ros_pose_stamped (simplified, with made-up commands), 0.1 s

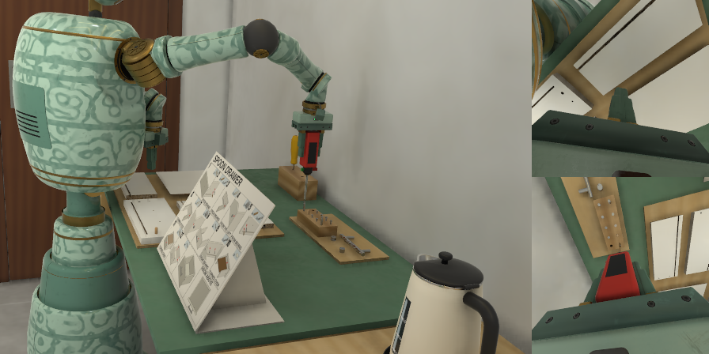R 461 -485 224, 1 2 -100, -90 44 0, 42. L 251 -1 102, 0 0 -100, 98 22 0, 0. Base. Camera -901 -1537 644, 72 64 -28, 68 -73 7
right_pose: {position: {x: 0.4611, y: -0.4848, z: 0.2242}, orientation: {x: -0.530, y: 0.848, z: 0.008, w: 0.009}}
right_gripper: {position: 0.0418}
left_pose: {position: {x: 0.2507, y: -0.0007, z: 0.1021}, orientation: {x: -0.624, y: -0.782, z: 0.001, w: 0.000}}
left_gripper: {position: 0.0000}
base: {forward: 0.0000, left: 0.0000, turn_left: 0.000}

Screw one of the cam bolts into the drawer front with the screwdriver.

right_pose: {position: {x: 0.4616, y: -0.4851, z: 0.2216}, orientation: {x: -0.530, y: 0.848, z: 0.008, w: 0.009}}
right_gripper: {position: 0.0319}
left_pose: {position: {x: 0.2506, y: -0.0007, z: 0.1020}, orientation: {x: -0.624, y: -0.782, z: 0.001, w: 0.000}}
left_gripper: {position: 0.0002}
base: {forward: 0.0000, left: -0.0001, turn_left: 0.000}
